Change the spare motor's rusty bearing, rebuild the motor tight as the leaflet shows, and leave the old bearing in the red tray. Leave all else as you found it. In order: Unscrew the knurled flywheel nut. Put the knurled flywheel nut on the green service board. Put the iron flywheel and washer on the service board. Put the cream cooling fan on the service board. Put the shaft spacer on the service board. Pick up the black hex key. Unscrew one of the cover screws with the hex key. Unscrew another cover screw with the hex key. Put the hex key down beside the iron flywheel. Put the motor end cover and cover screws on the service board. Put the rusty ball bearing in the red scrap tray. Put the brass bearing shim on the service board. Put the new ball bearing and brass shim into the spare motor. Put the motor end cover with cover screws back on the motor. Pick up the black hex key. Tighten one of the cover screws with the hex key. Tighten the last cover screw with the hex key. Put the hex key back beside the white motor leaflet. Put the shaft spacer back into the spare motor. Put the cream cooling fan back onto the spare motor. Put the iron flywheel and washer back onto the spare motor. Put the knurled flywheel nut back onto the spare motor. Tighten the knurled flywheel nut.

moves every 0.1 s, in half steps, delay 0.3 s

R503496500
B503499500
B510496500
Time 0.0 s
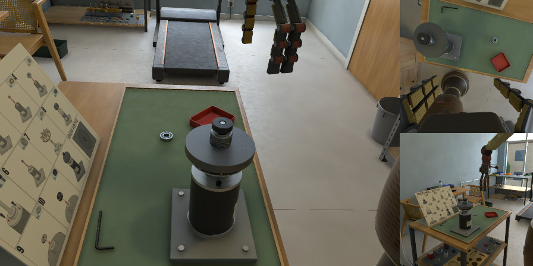C535 R532564408500600500471500596132e624445395

B518494500
B520494500
B514496500
hold
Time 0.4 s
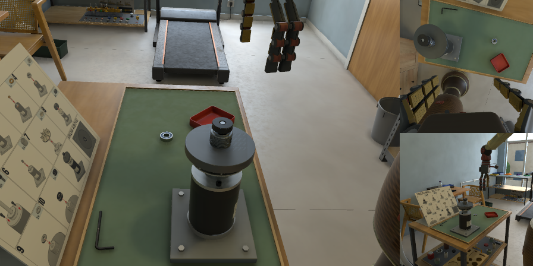C535 R530564408500600500471500596132e622445395

R516490500
hold
hold
hold
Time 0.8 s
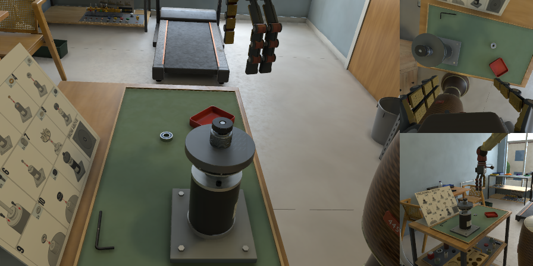C535 R524565408501600500471500596132e616445395

hold
hold
hold
R502482491500506500460
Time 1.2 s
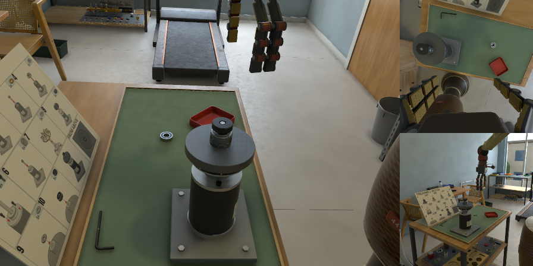C535 R524564408501600500471500596132e616445395

R496470479500516500460
R490478458500544500460
R485496442500572500500
R479510427500588500460
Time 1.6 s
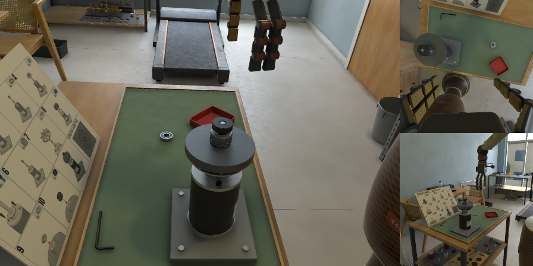C535 R524562407500600500474500597132e616445394

R479514421499592502460
R479516418499594502460
R480514420499596502460
R482514421499594502460
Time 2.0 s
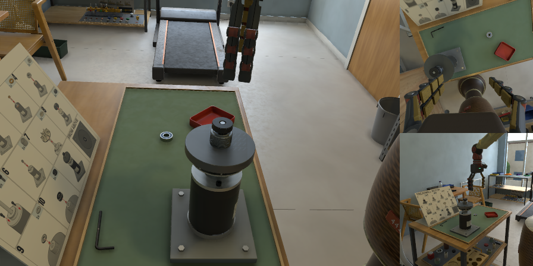C535 R520562394501600500527499596110e614446391

R482514427499588502460
R485510442499568502468
R492506462499544502500
R497500485499522502500
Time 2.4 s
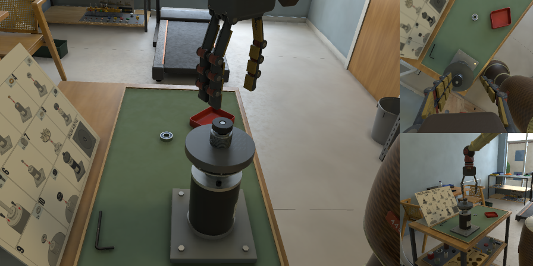C535 R516566379500600501578499563078e609448385

R501498498
hold
hold
hold
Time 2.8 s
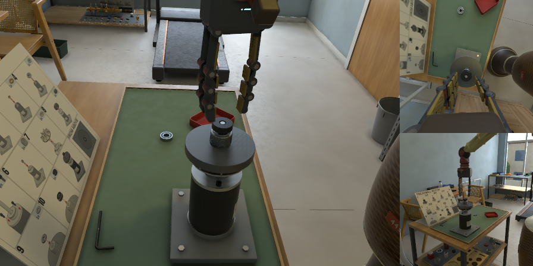C535 R513568369500600501595500530046e606450382

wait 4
R503494503
hold
hold
hold
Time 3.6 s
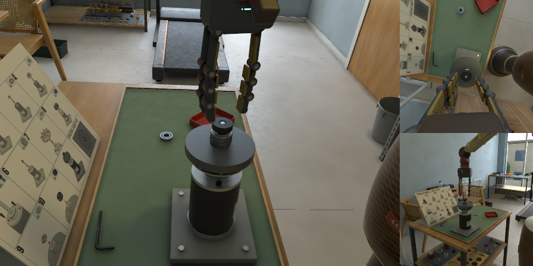C535 R513568370500600501595500531046e606450382

R503514503
R503530503498502499500
R503536503
R502530501499500502500
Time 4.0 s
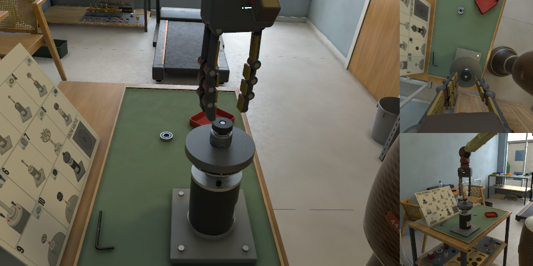C535 R514568370500600501595500531046e607449382

R502516501
hold
hold
R503496500500500500460
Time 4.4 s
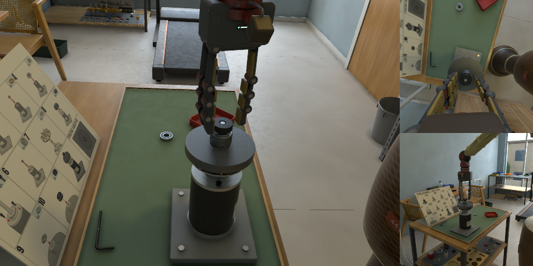C535 R513575370500600500595500530046e604451382

R502498501500500500460
R502498501500500500460
hold
hold
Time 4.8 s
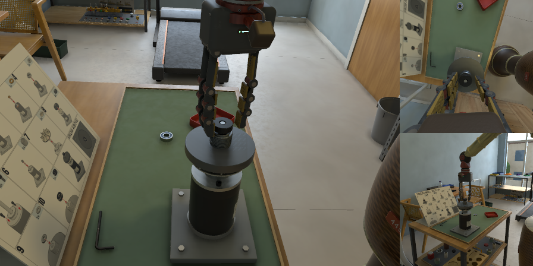C535 R514575370500600500595500530046e604452382

R502496501500500500460
R504496501
hold
hold
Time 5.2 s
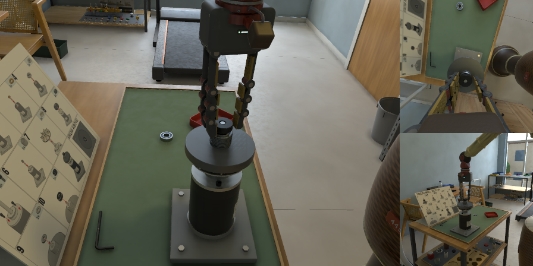C535 R513575370500600500595500530034e603452382

hold
hold
hold
R506496502500452500500
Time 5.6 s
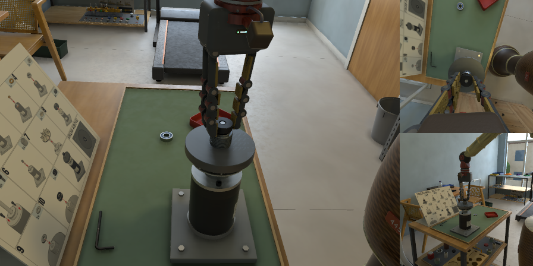C535 R513575370500600500595500530032e604452382

R506496502500404500500
R506496502500384500500
R506496502500382500500
R506496502502382501500
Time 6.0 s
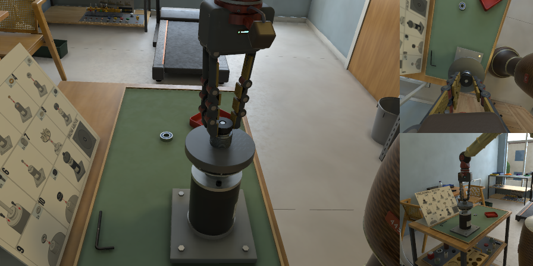C535 R513575370500600500591501542032e604451382

R506496502502382501500
R506496502501382498500
R506496502503382497500
R507496503503382500500
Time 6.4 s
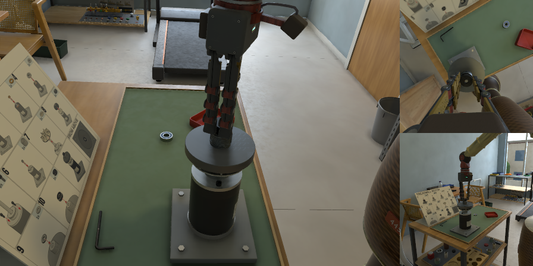C535 R513575370499600499528501596032e604451382

R507496503503382500500
R507496503503382500500
R507496503503382500500
R506496505503382500500
